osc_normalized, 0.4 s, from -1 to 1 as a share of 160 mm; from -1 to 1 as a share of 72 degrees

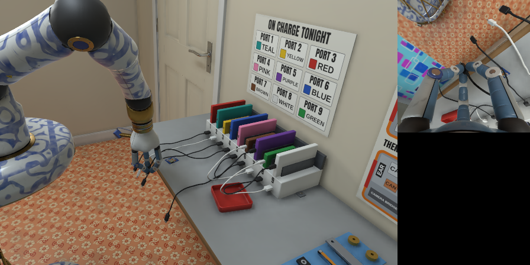R 431 -26 811, 8 4 -100, 96 28 9, 6, tips 0 -8 145, 13 6 147, -10 5 147. Base. Camera 198 -784 1367, 42 77 -47, 89 -46 4

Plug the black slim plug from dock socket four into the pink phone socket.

[0.067, -0.049, 0.252, -0.057, 0.067, 0.207, 0.99, 0.000, 0.000, 0.000, 0.000, 0.000, 0.000, 0.012, 0.002, -0.006, 0.000, 0.000, 0.000]
